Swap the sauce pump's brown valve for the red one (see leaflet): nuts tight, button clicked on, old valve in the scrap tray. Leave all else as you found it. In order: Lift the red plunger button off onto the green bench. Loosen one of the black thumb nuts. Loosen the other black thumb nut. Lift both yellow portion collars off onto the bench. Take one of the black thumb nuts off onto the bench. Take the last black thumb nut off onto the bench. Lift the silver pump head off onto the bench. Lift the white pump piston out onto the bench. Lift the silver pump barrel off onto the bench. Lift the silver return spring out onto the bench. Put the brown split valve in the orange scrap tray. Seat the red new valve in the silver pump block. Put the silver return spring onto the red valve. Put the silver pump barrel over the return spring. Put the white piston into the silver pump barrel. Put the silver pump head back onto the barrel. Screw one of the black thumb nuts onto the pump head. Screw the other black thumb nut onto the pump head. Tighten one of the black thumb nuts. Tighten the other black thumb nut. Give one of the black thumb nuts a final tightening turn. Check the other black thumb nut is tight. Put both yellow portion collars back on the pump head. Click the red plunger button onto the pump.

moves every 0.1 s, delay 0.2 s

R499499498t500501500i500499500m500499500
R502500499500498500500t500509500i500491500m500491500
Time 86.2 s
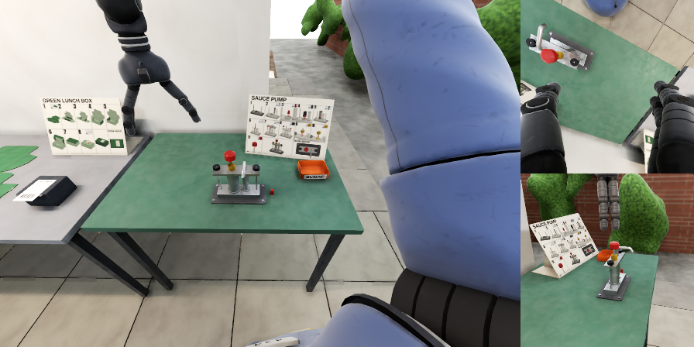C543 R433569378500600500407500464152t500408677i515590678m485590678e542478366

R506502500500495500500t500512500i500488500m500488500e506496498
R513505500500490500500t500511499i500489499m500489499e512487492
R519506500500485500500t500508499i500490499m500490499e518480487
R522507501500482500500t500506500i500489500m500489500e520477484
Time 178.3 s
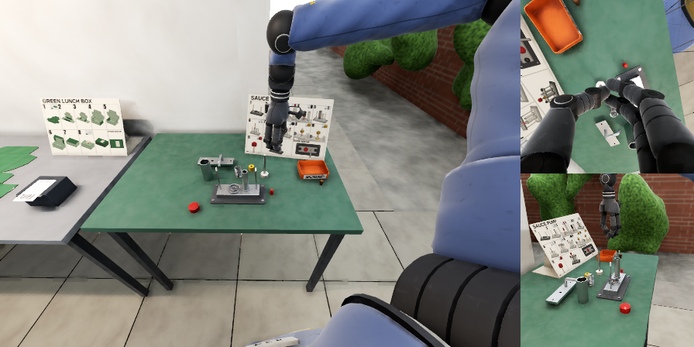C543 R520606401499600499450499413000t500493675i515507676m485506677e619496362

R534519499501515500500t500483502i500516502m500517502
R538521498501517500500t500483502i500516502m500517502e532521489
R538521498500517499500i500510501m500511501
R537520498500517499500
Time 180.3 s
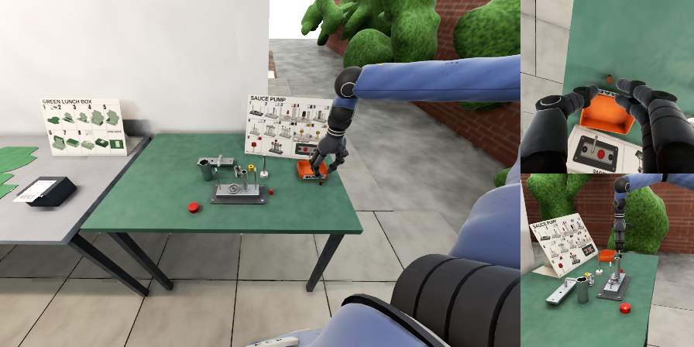C543 R573638401500600500403500477029t500474677i515525678m485525679e660529343

hold
R499503495500503500500
R499509493500506500500
R500519494500505500500e501507501
R500525495e500507502
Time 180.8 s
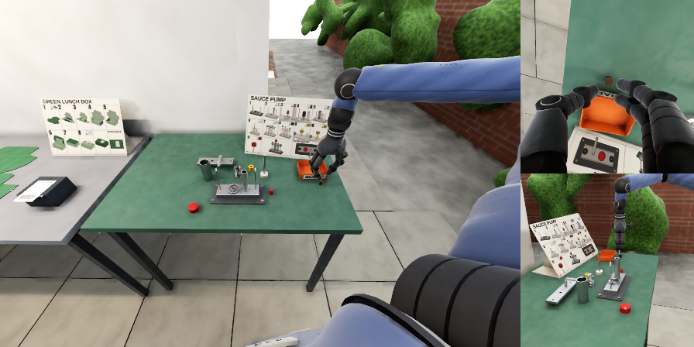C543 R573640400500600500402500480029t500474677i515525678m485525679e660529343

R500519497500501500500
R500508498
R499502498
hold
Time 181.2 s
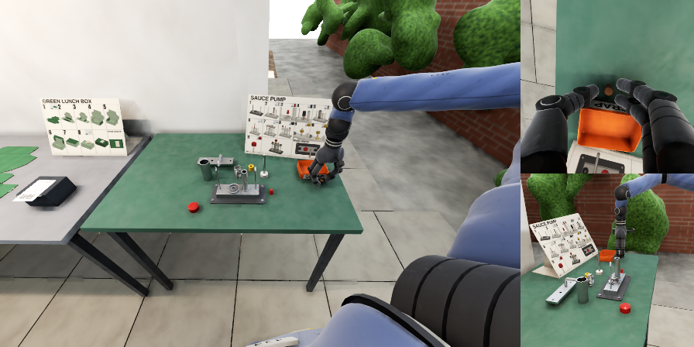C543 R573648399500600500401500484029t500474677i515525678m485525679e660531344

hold
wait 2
Rt500505500i500495500m500494500
hold
Rt500505500i500495500m500494500
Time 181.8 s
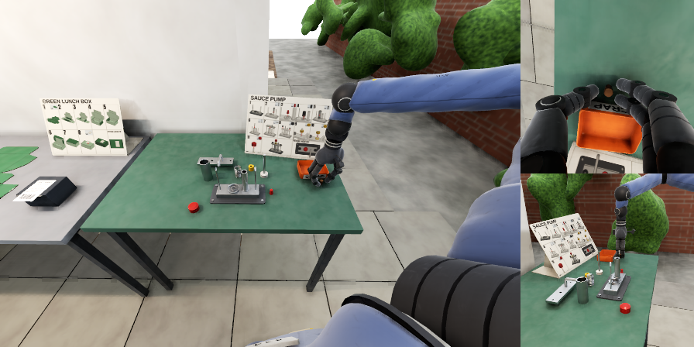C543 R573649399500600500401500484028t500474677i515525678m485525679e660532344

Rt500505500i500495500m500494500
Rt500505500i500495500m500494500
Rt500505500i500495500m500494500
Rt500505500i500494500m500494500
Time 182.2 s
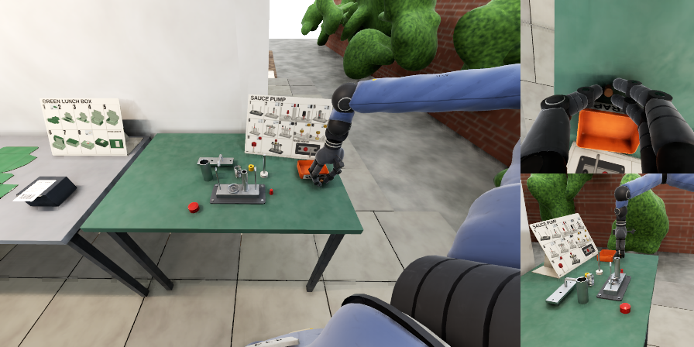C543 R573649399500600500401500484014t500481677i515518678m485517679e660532344

Rt500505500i500494500m500494500
Rt500501500i500494500m500498499
Rt500499500i500494500
Rt500504498i500498499m500495498
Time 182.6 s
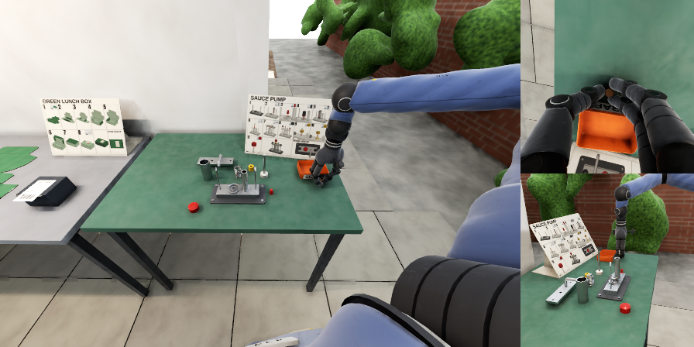C543 R573649399500600500401500484004t500485677i515512679m485512679e660532344

Rt500509497i500498498m500493498
hold
Rt500507498i500497498
Rt500505498
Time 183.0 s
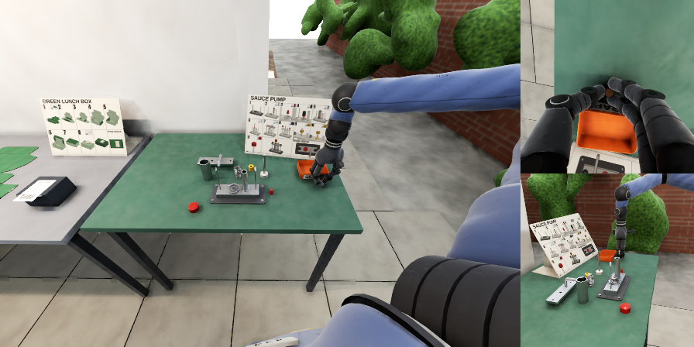C543 R573649399500600500401500484002t500486677i515511678m485510678e660532344

R500493499
R500485499
R498475501
R497465506500501500500
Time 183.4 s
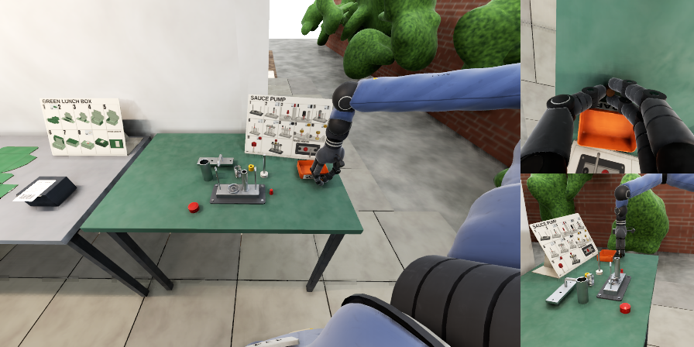C543 R573647399500600500401500484001t500487677i515511678m485510678e660531344

R494468517500503500500e490484506
R489481532500504499500t500506497i500495498m500494498e478480518
R487498540500505499500m500495498e474488524
R488517536500505500500e475498524
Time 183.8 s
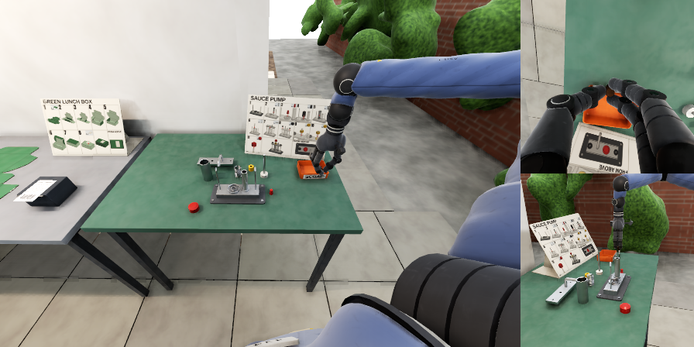C543 R571635405499600500401500487001t500487677i515511678m485510678e659527344

R493526524m500494498
R497527510501501500500t500507497i500494498m500494497
R500520500m500493497
R500510498
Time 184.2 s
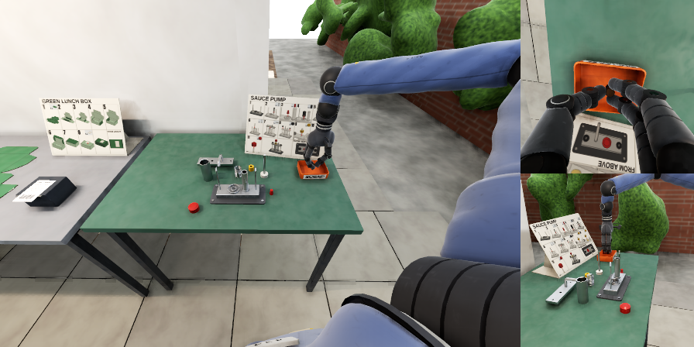C543 R567643418500600499400500492001t500487676i515511678m485509678e648524353

R500504498t500506498i500495498m500495498
Rt500505498i500496498m500496498
hold
hold
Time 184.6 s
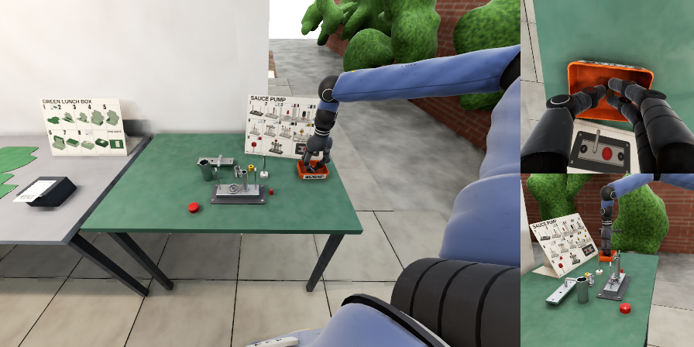C543 R567648418500600500400500492001t500487676i515511678m485509678e647527355

Rt500504498i500497499m500497499
Rt500498500i500503500m500503500
Rt500492500i500509500m500510500
Rt500490500i500511500m500512500
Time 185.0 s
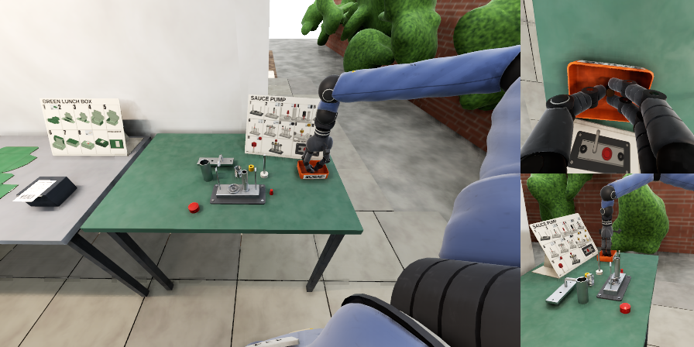C543 R567648418500600500400500492001t500487676i515511678m485510678e647527355

Rt500491500i500510500m500512500
Rt500496500i500507500m500509500
Ri500505500m500506500
Rm500504500
